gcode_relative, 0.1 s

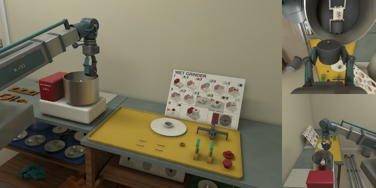R 310 508 303, 0 -3 -100, 21 98 -3, 59. Base. Camera 722 -640 654, -11 92 -37, 99 14 5

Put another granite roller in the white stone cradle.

G91 G1 X-24.0 Y11.9 Z-0.8 A0.2 B0.3 C0.0 S49.0
